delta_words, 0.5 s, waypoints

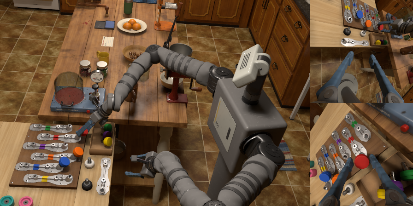R -244 1323 1305, -59 80 0, 45 33 83, 56. L 10 1224 1010, -52 70 48, 27 -40 87, 53. Camera 1346, 6 65 76, 100 -9 0

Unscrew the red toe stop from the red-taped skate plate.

R down 1 away 1 tipnear 43 cw 62 tipright 1 L right 0
